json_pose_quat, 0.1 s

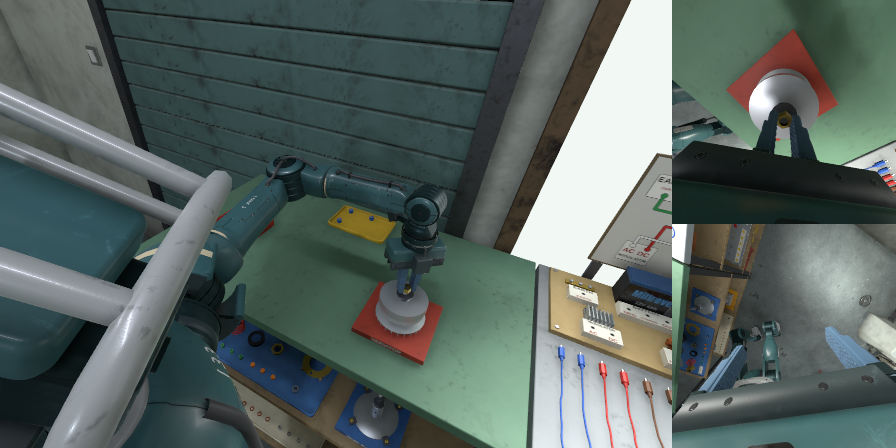R 384 -318 322, 0 0 -100, 0 -100 0, 110. L 464 298 123, 0 0 -100, 100 1 0, 18. Base. Camera 202 -155 633, 17 80 -58, 98 -18 4
{"right": {"position": [0.384, -0.318, 0.322], "rotation": [0.000, 1.000, -0.001, 0.000], "gripper": 0.110}, "left": {"position": [0.464, 0.298, 0.123], "rotation": [0.001, 0.702, 0.712, 0.000], "gripper": 0.018}, "base": [0.000, 0.000, 0.000]}

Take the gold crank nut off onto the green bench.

{"right": {"position": [0.384, -0.317, 0.322]}, "left": {"position": [0.464, 0.298, 0.126], "rotation": [0.001, 0.703, 0.711, 0.000], "gripper": 0.000}}
